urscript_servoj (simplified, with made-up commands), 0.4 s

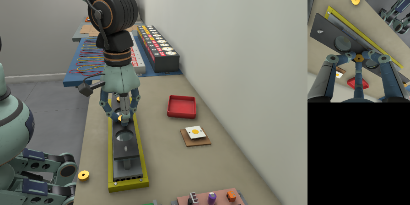R joints 48 18 113 11 42 -135, 281 -327 102, 0 -1 -100, 18 98 -1, 18, tips 0 -17 146, 15 9 146, -15 8 146. Torso joints 197. Base. Camera 142 -744 414, 41 75 -52, 88 -47 1
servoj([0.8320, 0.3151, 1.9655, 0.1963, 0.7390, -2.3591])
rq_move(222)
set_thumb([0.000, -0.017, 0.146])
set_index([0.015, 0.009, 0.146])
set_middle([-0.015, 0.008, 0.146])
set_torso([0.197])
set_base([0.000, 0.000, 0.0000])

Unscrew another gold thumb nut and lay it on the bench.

servoj([0.8308, 0.3119, 1.9689, 0.1962, 0.7379, -2.8835])
rq_move(205)
set_thumb([0.000, -0.023, 0.147])
set_index([0.020, 0.011, 0.146])
set_middle([-0.020, 0.012, 0.146])
set_base([0.000, 0.000, -0.0001])
